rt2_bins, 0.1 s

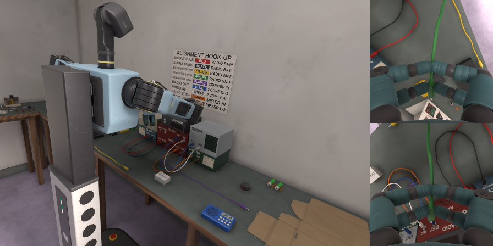R 341 56 980, 1 -1 -100, 54 84 0, 0, tips 19 -5 107, 19 6 107, -19 10 107, -19 -11 107. L 300 334 980, 1 2 -100, -81 58 1, 0, tips 19 5 108, 19 -6 107, -19 -10 108, -19 11 108. Base. Camera -402 -761 1403, 76 57 -32, 62 -78 10

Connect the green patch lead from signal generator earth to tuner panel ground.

0 128 130 131 128 128 136 255 128 128 128 128 128 128 128 128 128 128 128 128 131 122 131 128 128 114 255 128 128 128 128 128 128 128 128 128 128 128 128 128 128 128
